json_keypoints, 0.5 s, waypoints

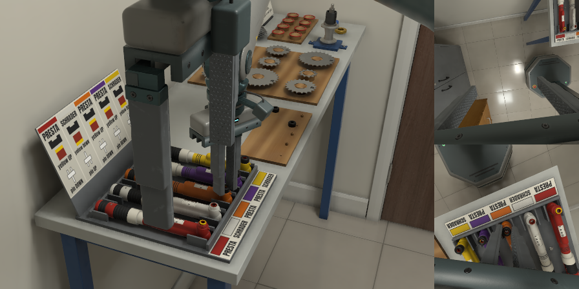R 495 70 907, 0 0 -100, 51 86 0, 19. L 360 500 1252, 0 0 -100, 0 -100 0, 128. Base. Camera 179 886 1542, 32 -79 -53, -92 -38 1
{"right": {"points": [495.1, 69.6, 1027.4, 484.7, 53.0, 907.4, 504.6, 86.7, 907.4]}, "left": {"points": [360.1, 500.2, 1372.1, 359.9, 426.0, 1252.3, 359.9, 574.0, 1252.0]}, "base": [0.0, 0.0, 0.000]}

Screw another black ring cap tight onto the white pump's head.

{"right": {"points": [494.8, 68.2, 1037.1, 480.9, 45.3, 917.0, 508.4, 92.0, 917.2]}, "left": {"points": [360.1, 499.9, 1372.1, 360.0, 425.8, 1252.2, 360.0, 573.8, 1252.1]}, "base": [0.0, 0.1, 0.000]}
